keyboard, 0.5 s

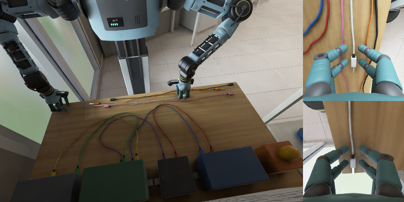R -539 650 445, 0 100 0, 5 0 -100, 21, tips 19 -17 131, 19 20 131, -19 19 131, -19 -20 131. L 155 650 514, 0 100 1, -11 -1 99, 20, tips 19 17 131, 19 -19 131, -19 -20 131, -19 20 131. Base. Camera 674, -3 81 59, 100 4 0

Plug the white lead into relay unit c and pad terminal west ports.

R> a1 f6 x19 thumb 0 9 0 index 0 -7 0 middle 0 -7 0 ring 0 8 0 L> d1 f6 x19 thumb 0 -9 0 index 0 7 0 middle 0 7 0 ring 0 -7 0
